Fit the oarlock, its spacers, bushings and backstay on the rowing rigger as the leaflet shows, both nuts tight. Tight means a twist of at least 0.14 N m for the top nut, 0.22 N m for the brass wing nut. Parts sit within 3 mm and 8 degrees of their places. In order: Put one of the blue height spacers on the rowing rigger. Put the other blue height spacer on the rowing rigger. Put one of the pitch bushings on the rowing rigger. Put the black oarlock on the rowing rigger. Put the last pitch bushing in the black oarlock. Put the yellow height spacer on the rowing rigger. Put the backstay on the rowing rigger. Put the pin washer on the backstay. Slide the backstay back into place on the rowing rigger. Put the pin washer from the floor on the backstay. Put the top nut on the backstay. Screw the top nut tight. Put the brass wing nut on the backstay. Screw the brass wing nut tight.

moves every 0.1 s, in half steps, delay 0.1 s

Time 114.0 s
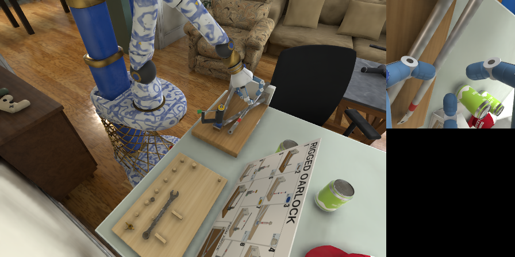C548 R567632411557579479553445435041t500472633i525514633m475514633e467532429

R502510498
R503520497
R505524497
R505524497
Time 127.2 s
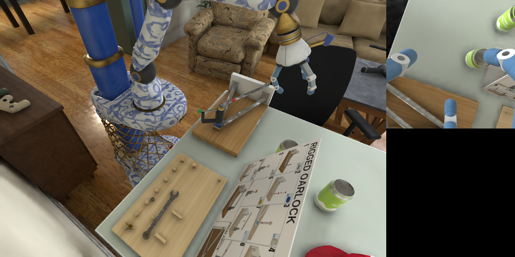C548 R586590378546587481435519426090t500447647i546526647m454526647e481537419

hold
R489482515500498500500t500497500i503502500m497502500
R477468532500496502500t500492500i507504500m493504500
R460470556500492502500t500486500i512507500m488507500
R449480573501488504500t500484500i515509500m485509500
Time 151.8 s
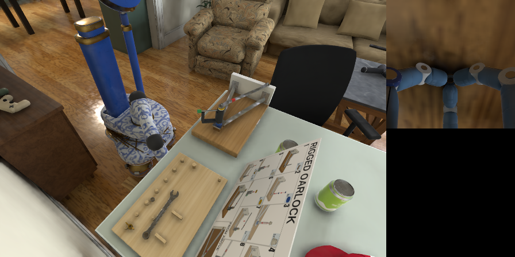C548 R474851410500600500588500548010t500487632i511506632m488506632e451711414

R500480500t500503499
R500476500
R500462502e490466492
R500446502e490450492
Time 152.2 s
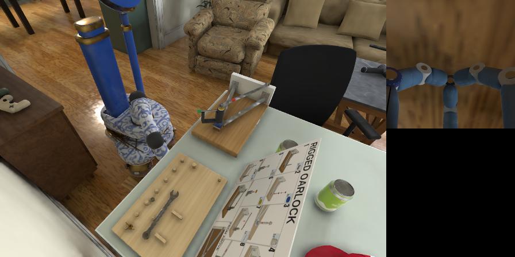C548 R475847410500600500588500548010t500487632i511506632m488506632e452707414

R503430505
R504418509502502500500
R507414513
R507412515500502502500
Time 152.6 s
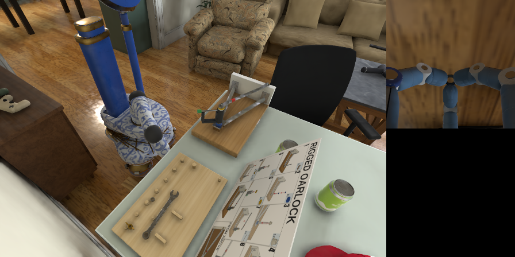C548 R475830411501600500588499547010t500487632i511506632m488506632e450687414

R508412519500502502500
R509414521
R509414521502502502500e470430511
R511414522502504502500e466434514
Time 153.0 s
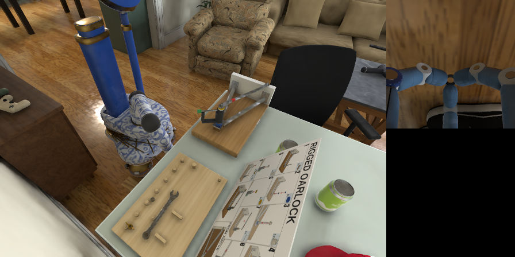C548 R477810415500600499589500546010t500487632i511506632m488506632e448670417

R512414524e469434517
R514414525502502500500e470436521
R514416524e469438524
R514416525500502502500e469442526
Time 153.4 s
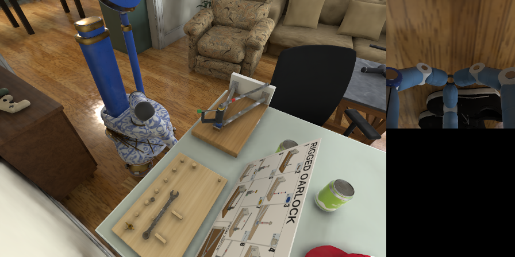C548 R480793420500600500590500544010t500487632i511506632m488506632e443658421

R514416525
R514416525502502500500
R515416527502504500500
R515416527
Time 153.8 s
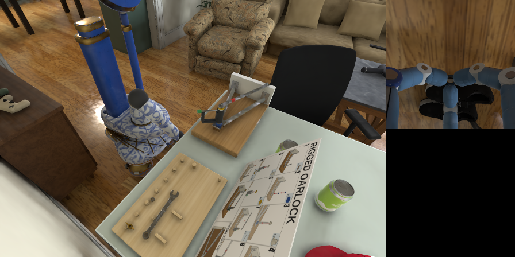C548 R483775426500600499590500543010t500487632i511506632m488506632e437645428

R514416525502502502500
R514416525
R515414527502502500500
R514414525502504500500e469464542
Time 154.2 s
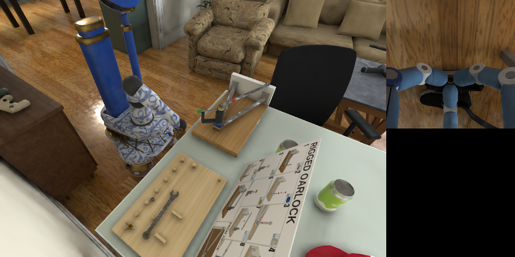C548 R486756432500600499591500541010t500487632i511506632m488506632e431634438

R514416525e470468540
R514416525
R514414524502502502500
R514412524
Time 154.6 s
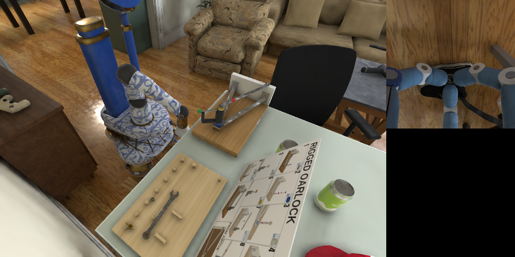C548 R489735438500600499592500539010t500487632i511506632m488506632e424624452

R514412524502502500500
R513414522502502500500
R513412520502502500500e486482548
R512410518502502500500
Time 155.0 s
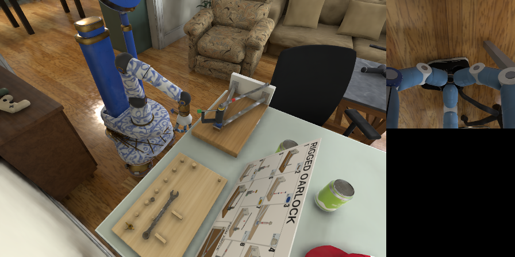C548 R491716443500600499593500537010t500487632i511506632m489506632e420618465

R510412516
R509418514502502502500
R507436511
R504456507
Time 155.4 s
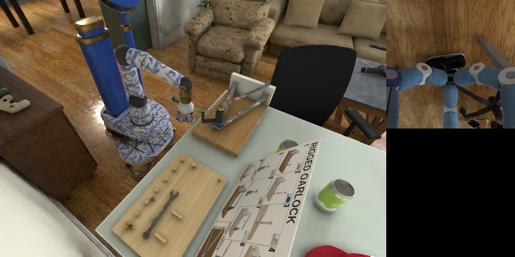C548 R493698446500600499593500536010t500487632i511506632m489506632e420615475

R501476504
hold
hold
hold
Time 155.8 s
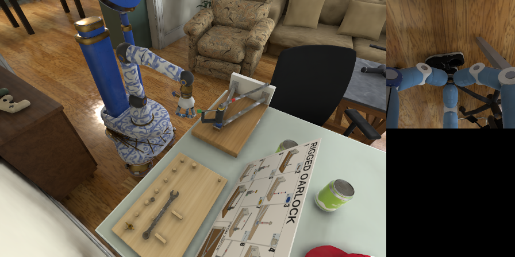C548 R494694447500600500593500536010t500487632i511506632m489506632e420615477

R500498500
R500492500e498494500
R500486500e498486500
R500478500e500478500
R500472500e500470500
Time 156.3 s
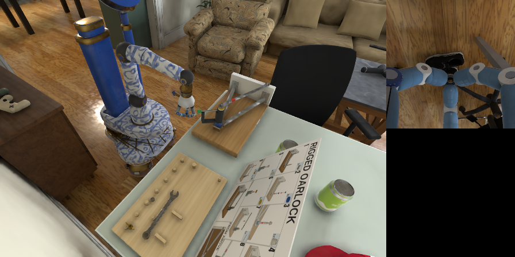C548 R494692447500600500593500536010t500487632i511506632m489506632e420614477

R500464500e500462500
R500458500e498458500
R500452500e498458502
R500450500e498458502
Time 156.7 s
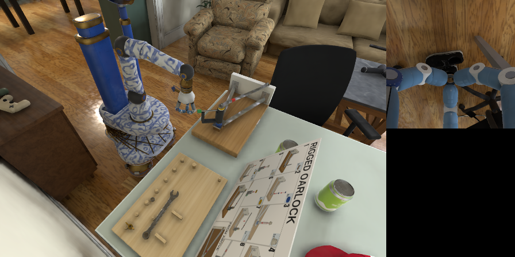C548 R494684447500600500593500536010t500487632i511506632m488506632e420606477

R500452500e498458502
R500456500e498458502
R500458500e498460500
R500460500e498460500
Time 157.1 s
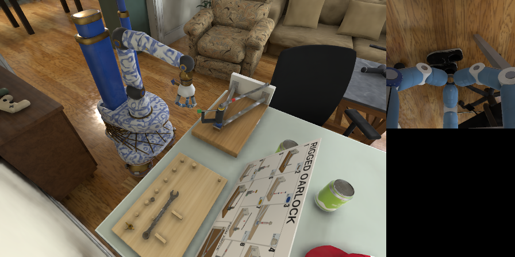C548 R494672447500600500593500536010t500487632i511506632m488506632e420595477

R500462500e498460500
R500460500e498460500
R500462500e498460500
R500460500e498460500
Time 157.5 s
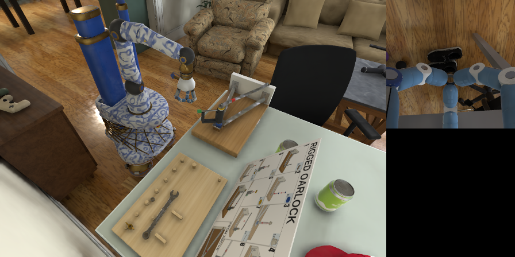C548 R494663447500600500593500536010t500487632i511506632m488506632e420586477

R500460500e498460500
R500460500e498460500
R500462500e498460500
R500462500e500460500
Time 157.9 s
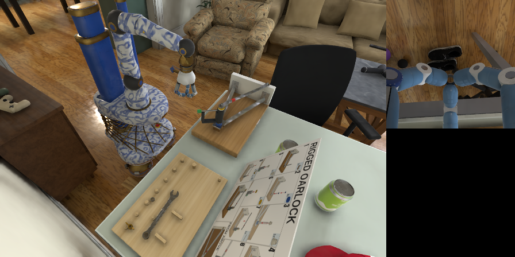C548 R494654447500600500593500536010t500487632i511506632m488506632e420577477

R500458500e498460500
R500458500e498460500
R500462498e498460500
R500464500e500460500
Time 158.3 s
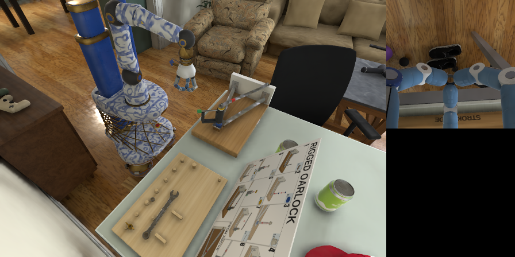C548 R494646447500600500593500536010t500487632i511506632m488506632e419570477

R500460500e498460502
R500458500e498460502
R500458500t500503498m503498499e498460500
R500462500e498460500
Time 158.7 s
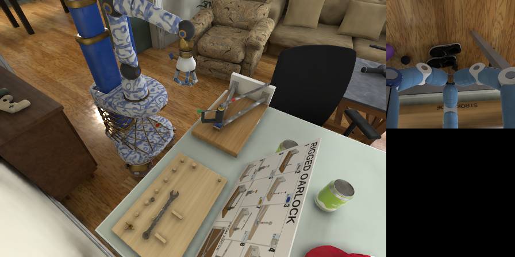C548 R494637447500600500593500536010t500487632i511506632m488506632e420559477

R500462500e498460500
R500460500e498460500
R500460500e498460500
R500460500e498460500
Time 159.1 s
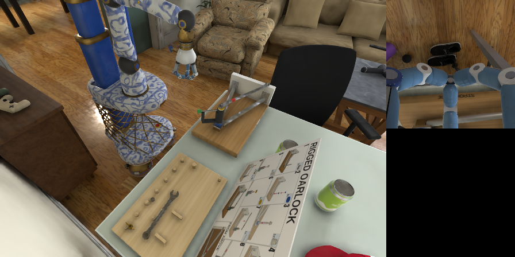C548 R494629447500600500593500536010t500487632i511507632m488506633e420552477

R500460500e498460500
R500460500e498460500
R500460500e498460500
R500460500e498460500
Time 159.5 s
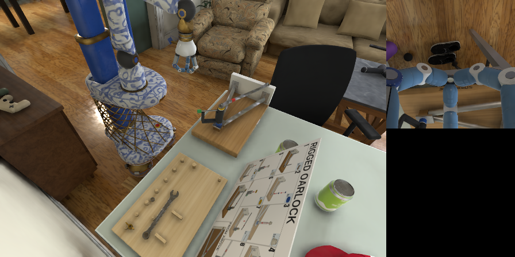C548 R494619447500600500593500536010t500487632i511507632m488506633e420541477

R500462500e498460500
R500464500e500460500
R500470500i497498498m504498497e500460498
R500478500e500470498
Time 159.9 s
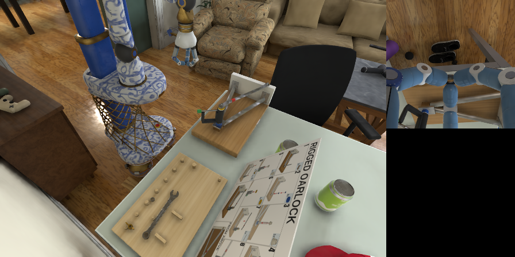C548 R494612447500600500593500536010t500487632i511507632m488506633e420535477

R500486500e500482498
hold
hold
hold
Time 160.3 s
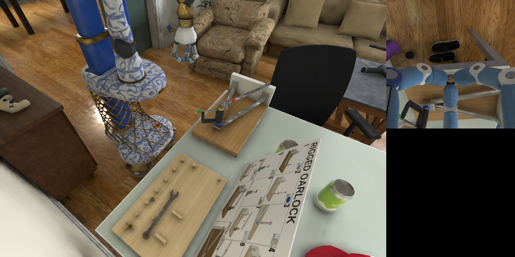C548 R494609447500600500593500536010t500487632i511506632m489506632e420530476

hold
B501499500
B506497500
B513493500
